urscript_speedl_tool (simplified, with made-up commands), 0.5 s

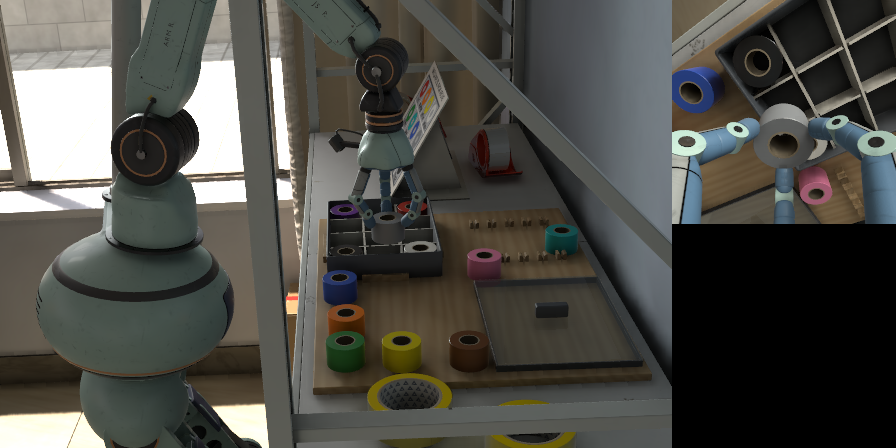R 54 620 1498, 0 100 -1, 86 0 51, 49, tips 0 -33 146, 28 16 146, -28 16 146. Base. Camera 736, -2 39 92, 100 5 0

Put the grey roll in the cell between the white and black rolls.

speedl(in_tool([0.022, -0.003, 0.020, 0.00, 0.00, 0.00]), a=5)
rq_move(193)
set_thumb([0.000, 0.000, 0.000])
set_index([0.000, 0.000, 0.000])
set_middle([0.000, 0.000, 0.000])
set_base([0.000, 0.000, 0.000])
